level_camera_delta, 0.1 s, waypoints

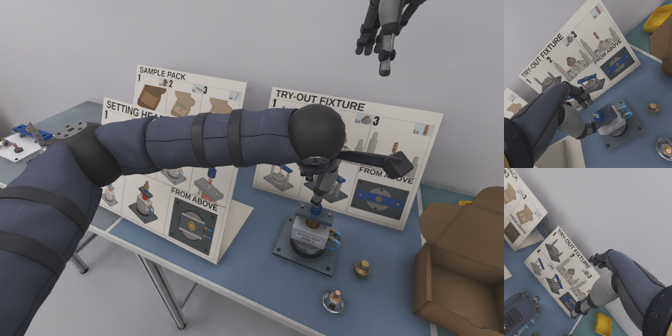R 205 120 439, 0 100 0, 6 0 100, 96, tips 15 -12 123, 21 106 124, 4 106 125, -13 107 122, -28 104 102. L 136 355 344, 0 100 0, -44 0 -90, 34, tips 15 -22 124, 24 -71 125, 6 -71 125, -10 -41 66, -21 -39 60. Base. Camera 531, 0 64 77, 100 0 0

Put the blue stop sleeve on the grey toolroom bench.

R500500500 L500514500500500500500t500500500i500500500m500500500r500500499l500500500 B500500500
